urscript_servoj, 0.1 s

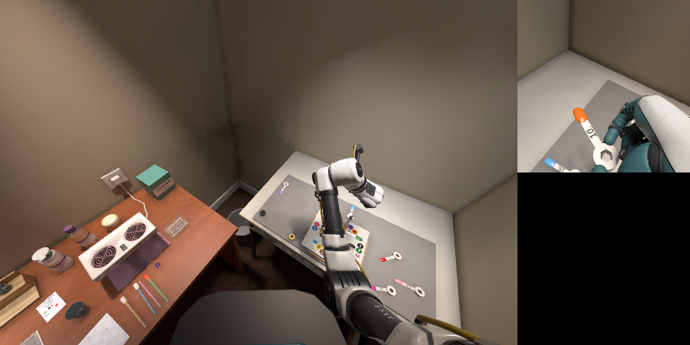R joints 21 7 97 -39 -108 107, 461 -400 988, 38 -18 -91, -44 -90 -1, 13, tips 18 27 107, 18 65 108, 7 45 65, -10 43 58, -22 41 52. Torso joints 411. Base. Camera 77 -5 1516, 70 -1 -72, -2 -100 0
servoj([0.3716, 0.1175, 1.6869, -0.6836, -1.8834, 1.8657])
rq_move(220)
set_thumb([0.018, 0.027, 0.107])
set_index([0.018, 0.065, 0.108])
set_middle([0.007, 0.045, 0.065])
set_ring([-0.010, 0.043, 0.058])
set_little([-0.022, 0.041, 0.052])
set_torso([0.411])
set_base([0.000, 0.000, 0.0000])

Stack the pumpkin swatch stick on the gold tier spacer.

servoj([0.3841, 0.1059, 1.6717, -0.7088, -1.8986, 1.8754])
rq_move(255)
set_thumb([0.018, 0.029, 0.106])
set_index([0.018, 0.060, 0.106])
set_ring([-0.011, 0.042, 0.058])
set_little([-0.021, 0.041, 0.052])
set_base([0.000, 0.000, 0.0001])
